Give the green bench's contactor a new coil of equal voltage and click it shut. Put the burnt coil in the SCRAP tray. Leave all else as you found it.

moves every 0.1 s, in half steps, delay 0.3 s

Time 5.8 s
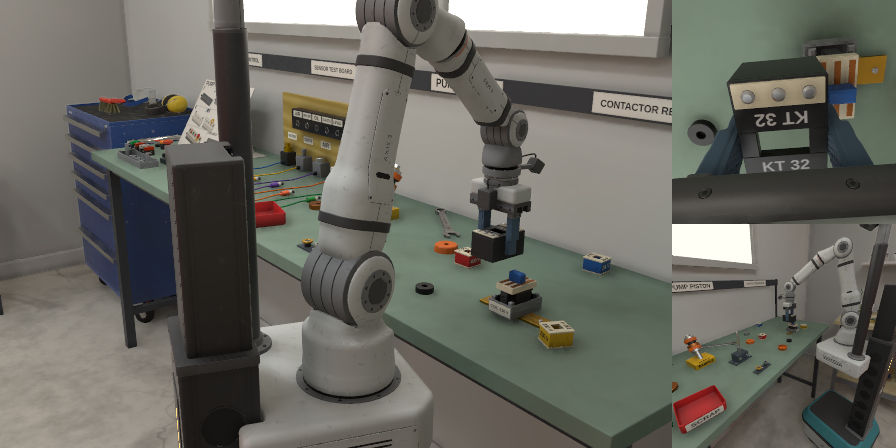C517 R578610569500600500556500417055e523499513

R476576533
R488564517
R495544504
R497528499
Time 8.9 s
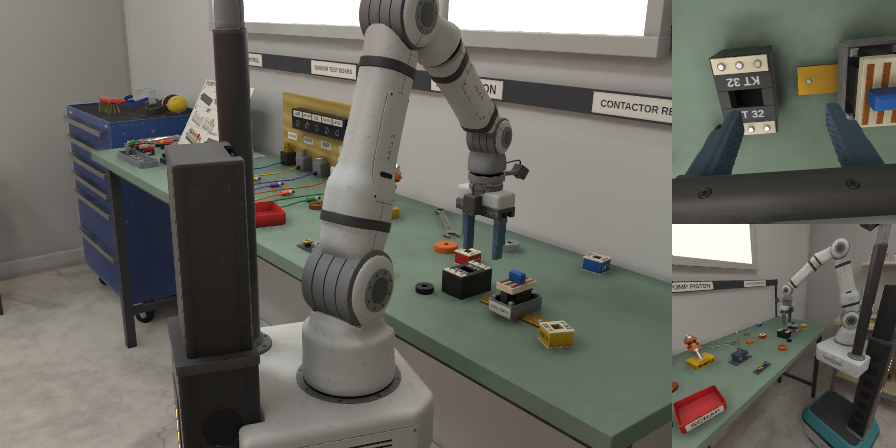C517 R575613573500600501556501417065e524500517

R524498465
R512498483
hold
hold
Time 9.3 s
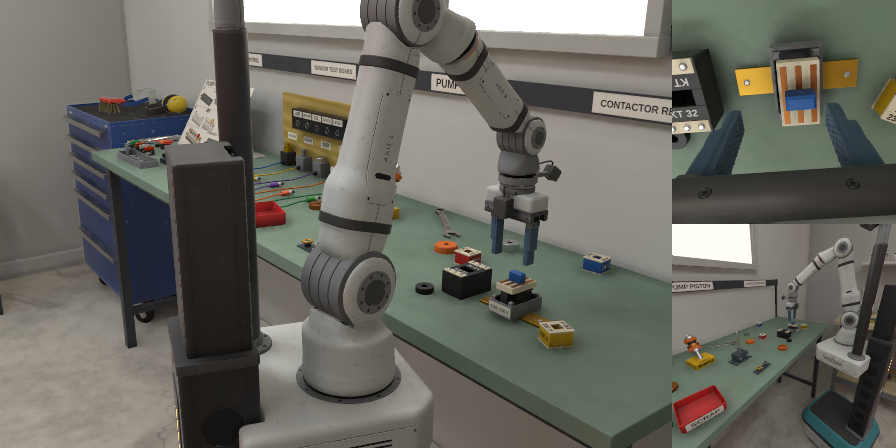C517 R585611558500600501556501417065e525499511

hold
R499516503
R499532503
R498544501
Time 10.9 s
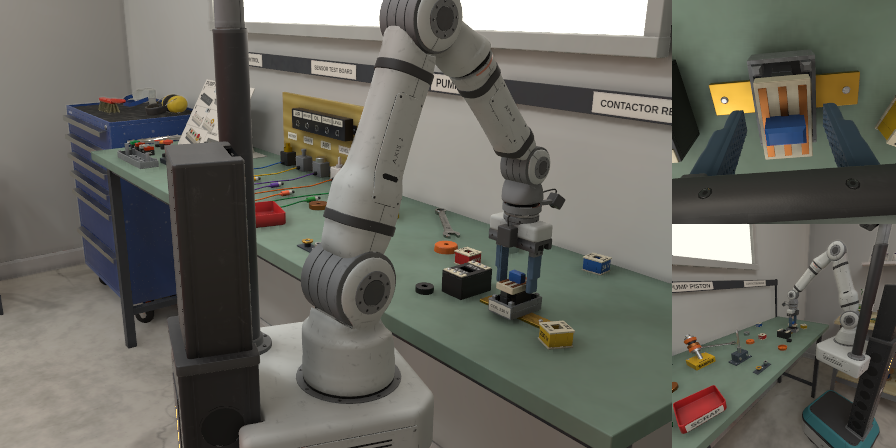C517 R587624556500600500556500417056e532502516

R501500502500500500490
R500500500500500500490
R500500500500500500490
hold
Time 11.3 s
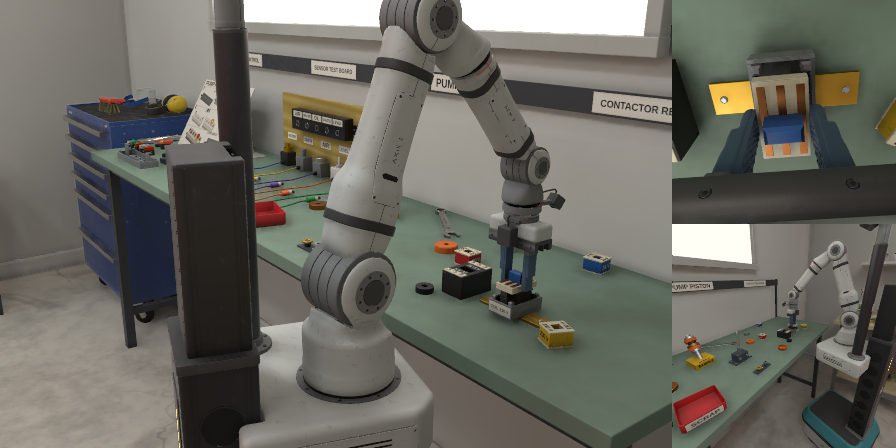C517 R586624556500600500556500417039e532502516

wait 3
R500486500
R500470500
R503458505
R508458514
R530474541
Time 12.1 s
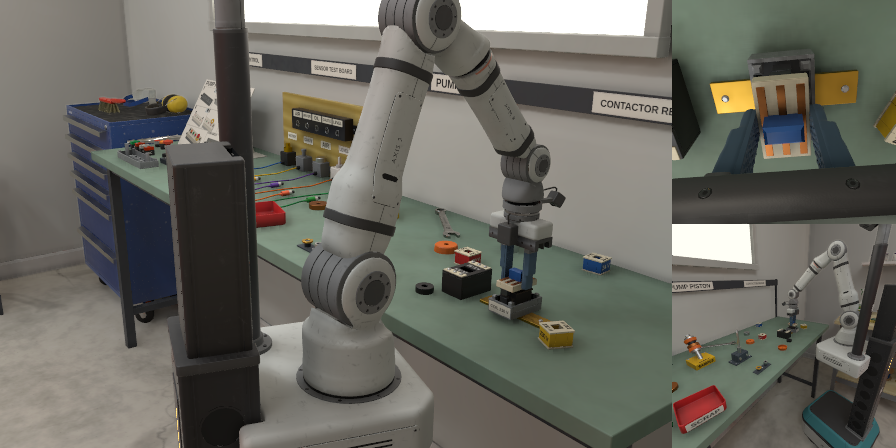C517 R587622556500600500556500417039e531502515

R550498565
R561520580
R558534579
R549550568
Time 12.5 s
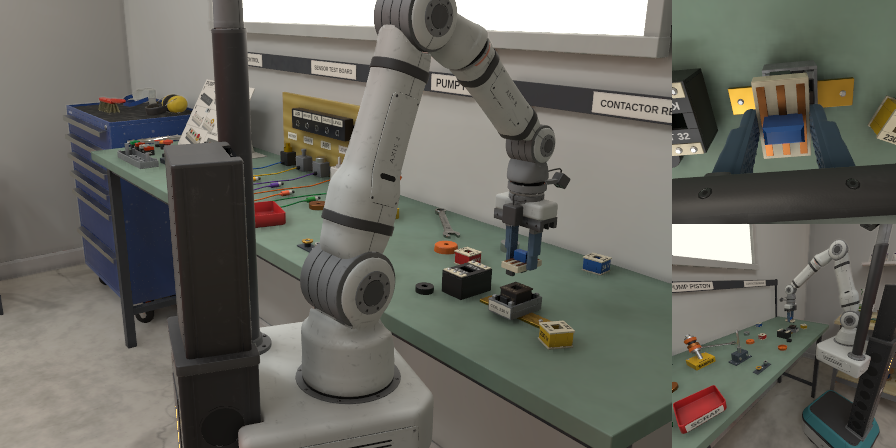C517 R589615560500600500556500417039e530501515

R538562553
R522560529
R509548509
R500532500
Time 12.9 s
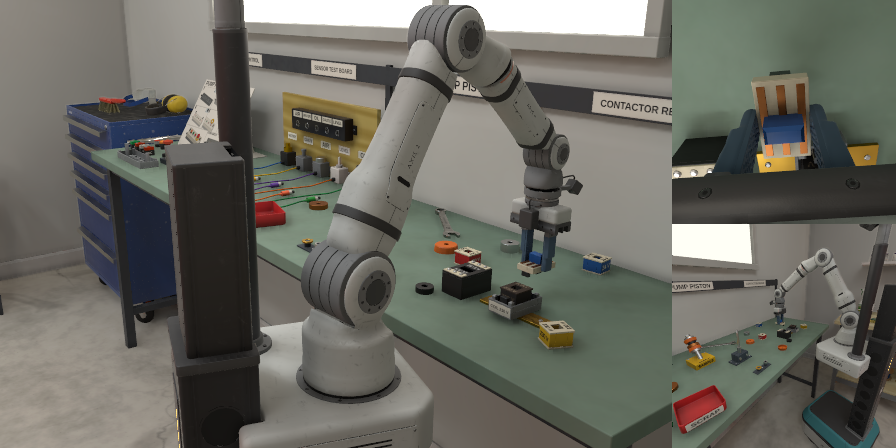C517 R603624578499600499556500417039e544510528

R499522498
R500512500
hold
R500502500
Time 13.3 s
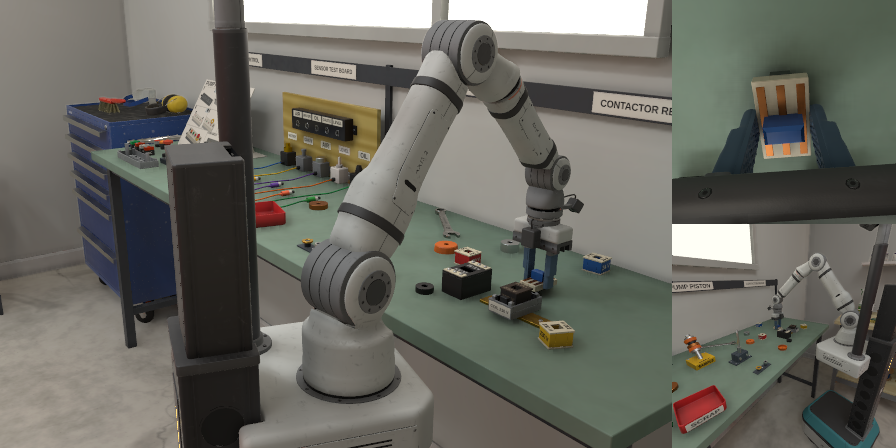C517 R605634580500600500556500417039e550515534

hold
R500500500
hold
hold
hold
R500500500500500500527
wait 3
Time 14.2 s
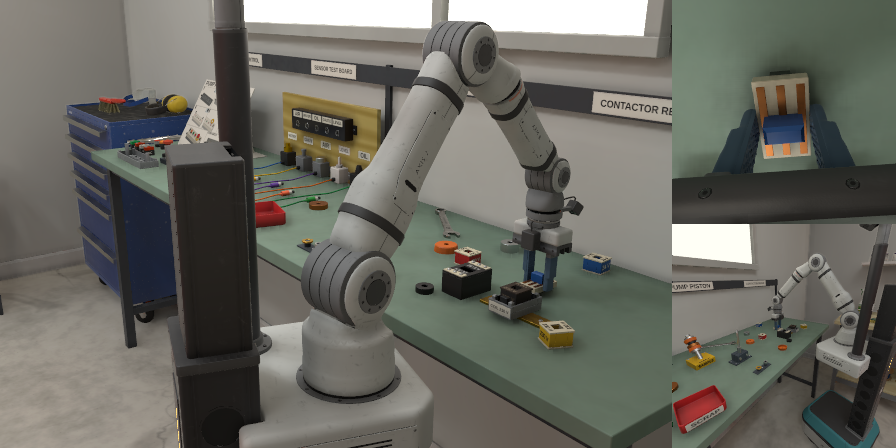C517 R605634580500600500556500417039e550516535

hold
hold
hold
hold
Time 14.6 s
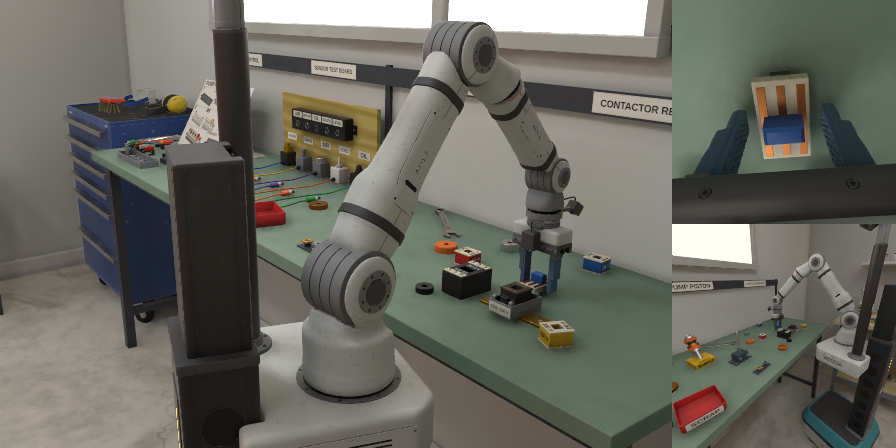C517 R605634580500600500556500417062e550516535

R500484500
R499464498
R495440494501500497500
R490428487504500494500
R473442464509500487500
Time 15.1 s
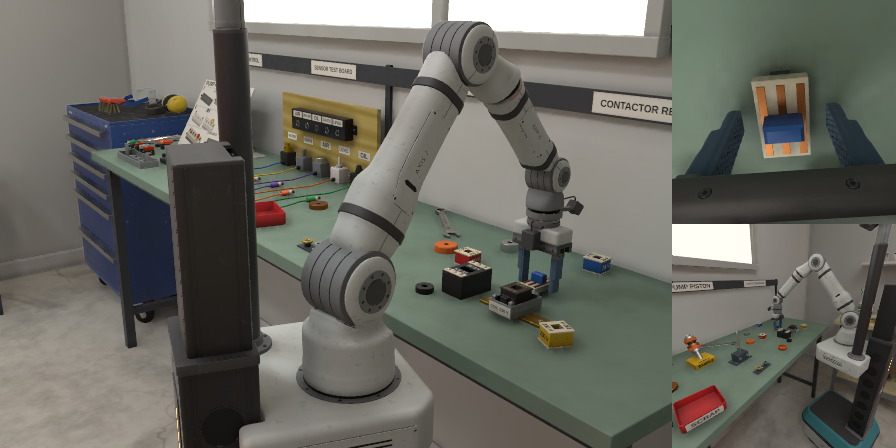C517 R605633580500600500556500417066e550515534

R455466441517500479500
R446482430519500474500
R444486431518500472500
R448490436517500475500
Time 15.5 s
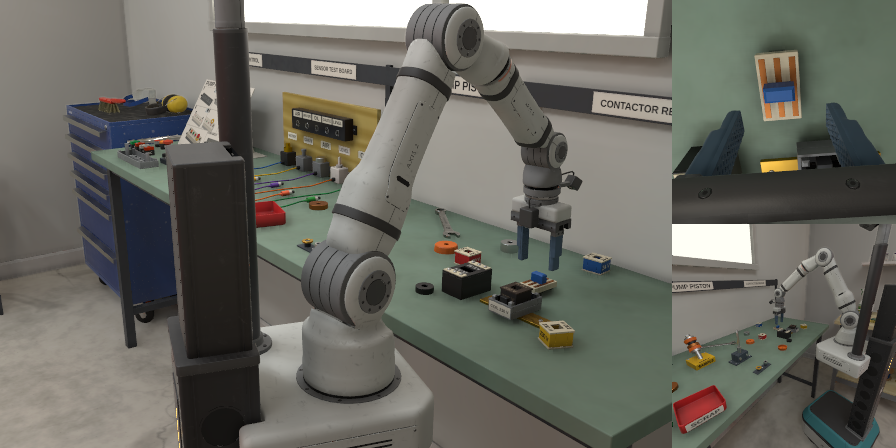C517 R602620577505600503556500417066e541508526

R453490440516500477500
R466494454512500483500
R479496472507500490500
R491498489503500497500
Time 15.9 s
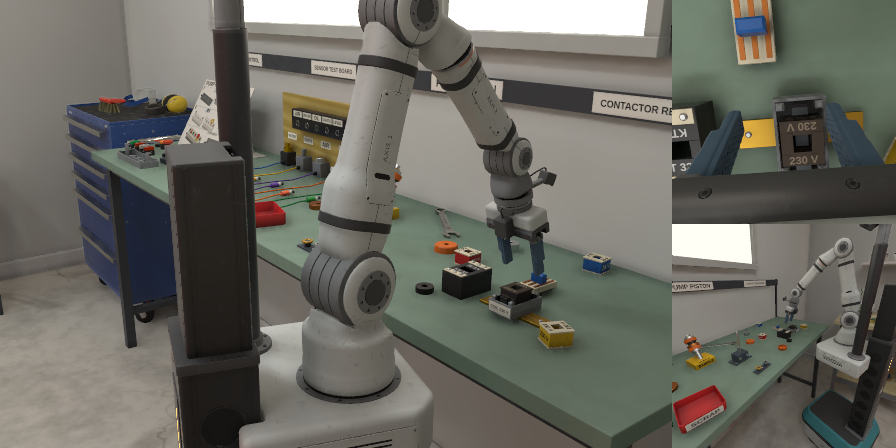C517 R590617562525595517556500417066e522498509

hold
R499500498
hold
R503502501
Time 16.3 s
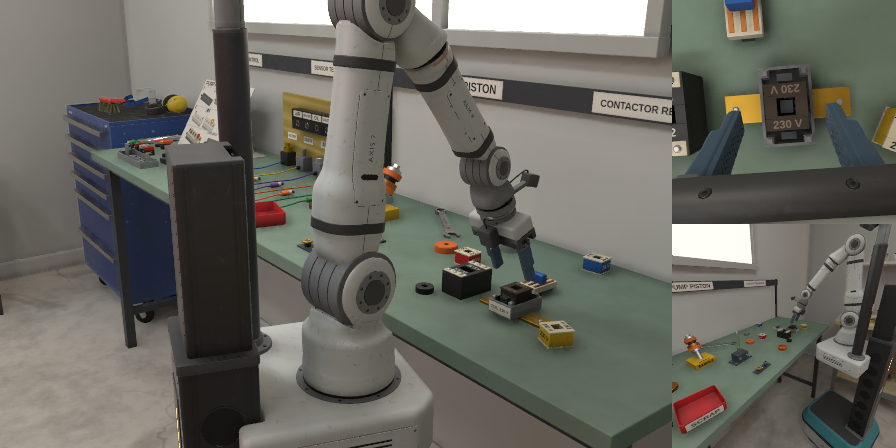C517 R585616555534591523556500417066e513497502

R509512505501500497500
R515524509503500497500
R516538510503500497500
R512544508
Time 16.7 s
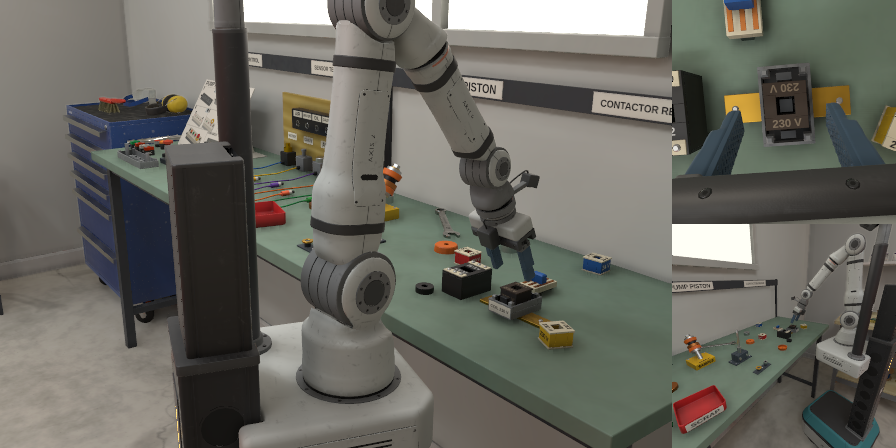C517 R585616555534591523556500417066e513497502

R504540505
R501530502
R498516501
hold
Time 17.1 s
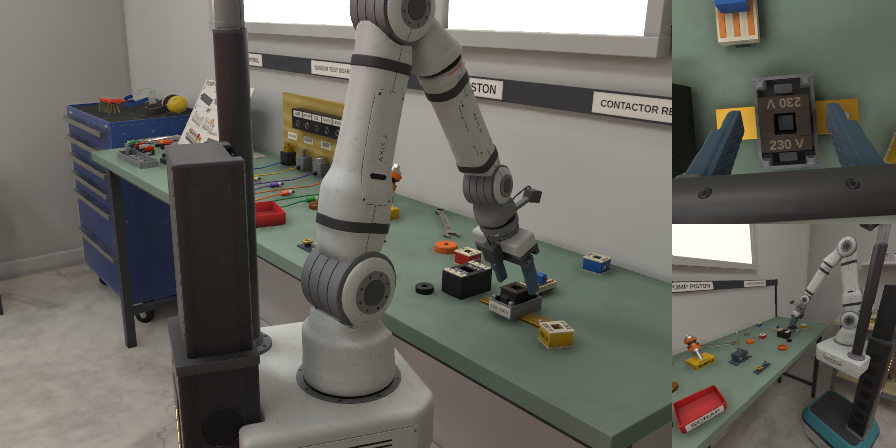C517 R588625557536590524556500417066e521498508

hold
R500500500502500499460
R500500500500500500460
R499500498500500500460
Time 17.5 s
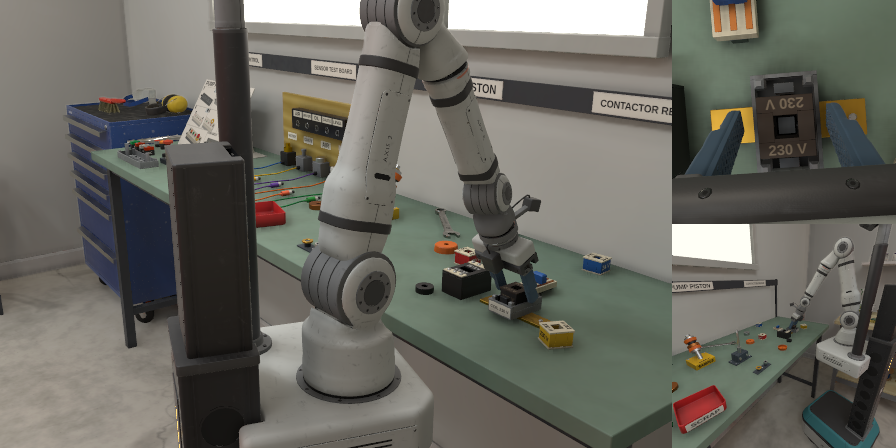C517 R588628557536590524556500417066e524499510

hold
R500500500500500500460
R500498500500500500460
R499500503500500500490
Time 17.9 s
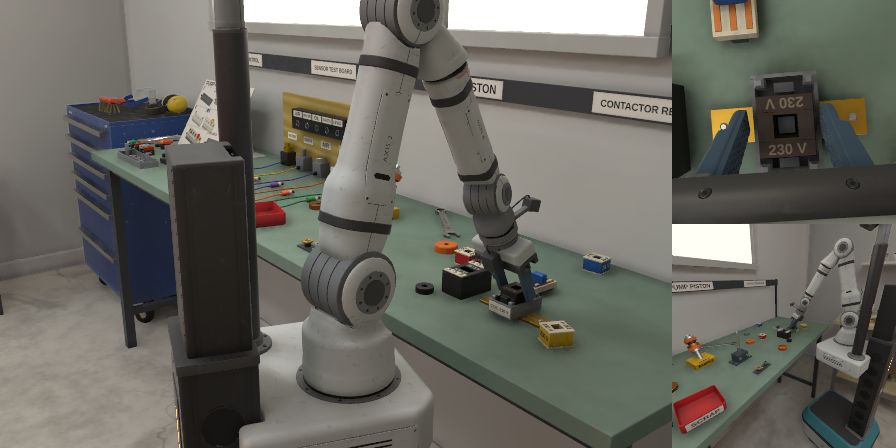C517 R588628557536590525556500417051e524499510

R498500501500500500490
R498500501500498500490
hold
R498500501500500500500
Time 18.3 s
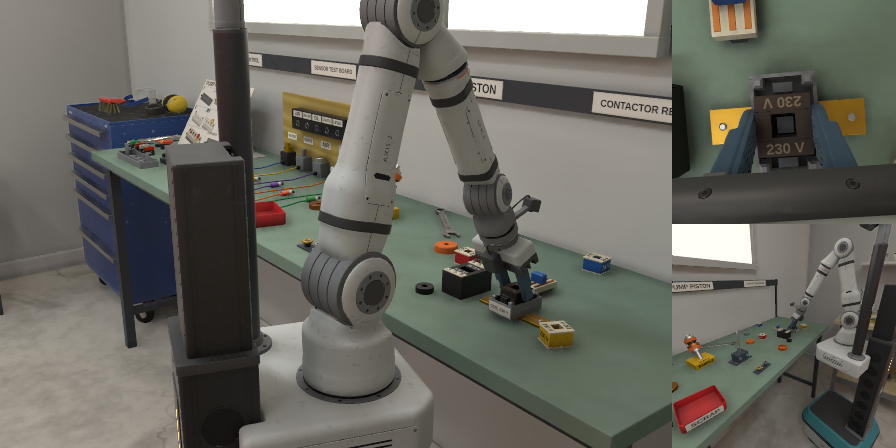C517 R588628557536590524556500417041e524499510

hold
hold
hold
hold
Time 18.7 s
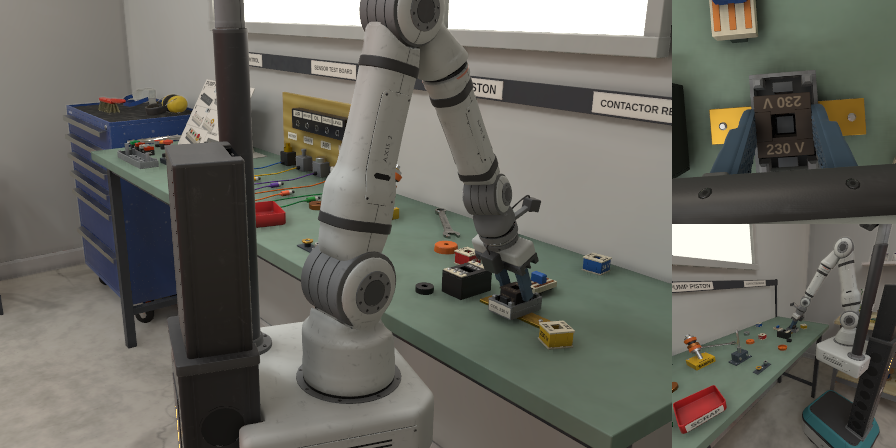C517 R588628557536590525556500417041e524499510

R501482502
R501466502499500498500
R497450503
R489442509500498500500
R462454533500490500500
R436474556500484500500
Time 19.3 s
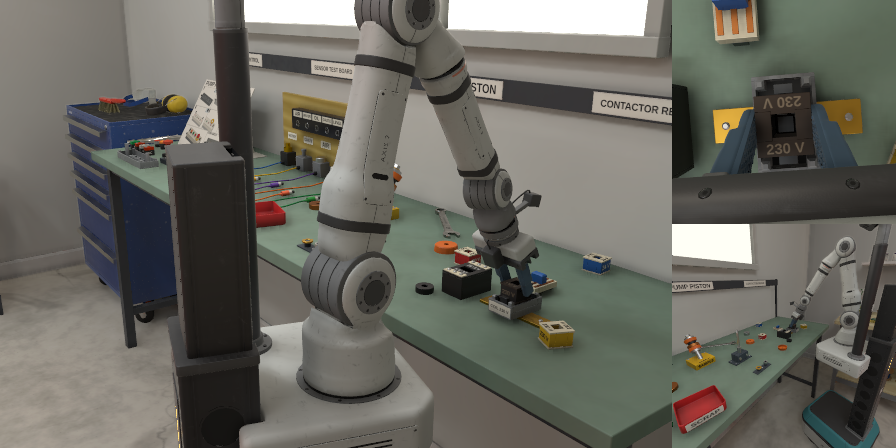C517 R588625557536590524556500417041e521498508

R422490569500482500500
R416498572501480502500
R414502572501478502500
R414504572501478502500
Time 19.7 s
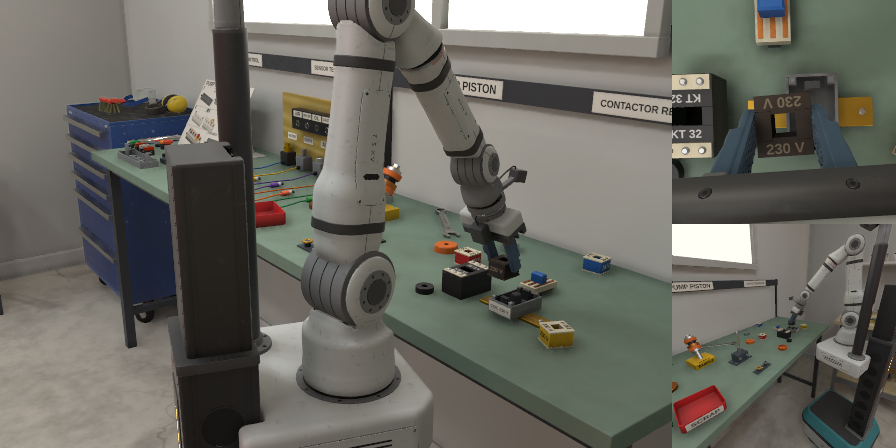C517 R580615563535590526561499421041e512497503

R414504572501480502500
R414502572503480501500
R414502572502480499500
R414502572500480500500
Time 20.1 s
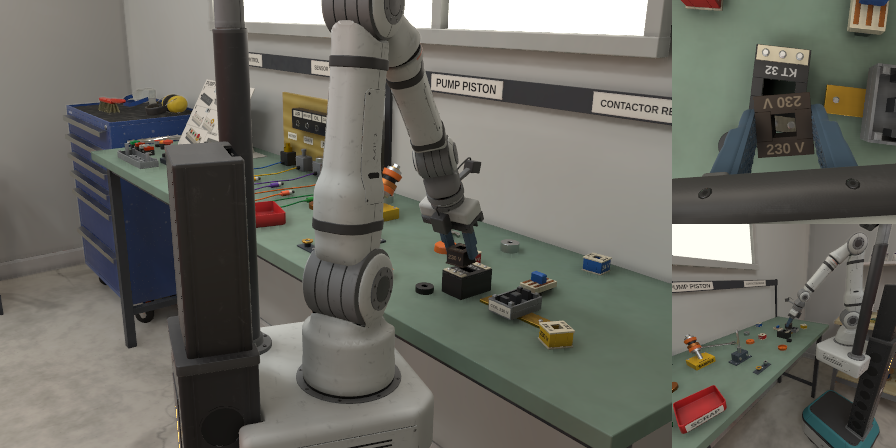C517 R563615579531590531572499431041e510497505

R414504572501480502500
R415504574501478502500
R416504576501478502500
R419502577501480502500
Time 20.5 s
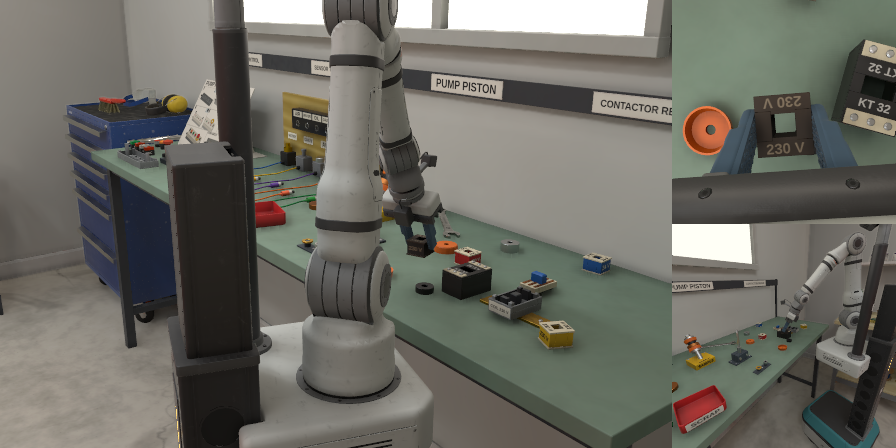C517 R547615593527590535580499440041e509497511

R421502576501480502500
R421502578500480500500
R423502582500480500500
R426502583501478502500
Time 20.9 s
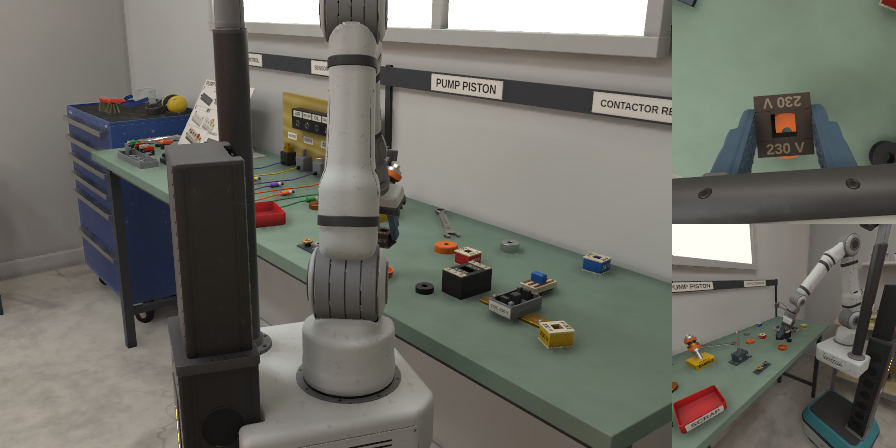C517 R526616611520590539589500455041e507499521

R428502584501478502500
R429502585502480499500
R431502589502480499500
R434502587501480502500
